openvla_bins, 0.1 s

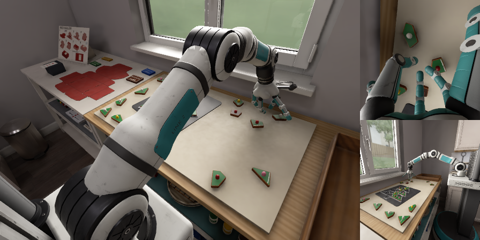R 397 -55 857, 30 71 63, -94 34 7, 25, tips 0 -21 147, 113 -36 129, 12 16 147, -12 16 147, -113 -37 129. Base. Camera 613, -7 -77 -63

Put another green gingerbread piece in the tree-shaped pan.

145 129 128 128 116 118 40 128 128 128 128 128 128 128 128 128 128 128 128 128 128 128 128 128 128
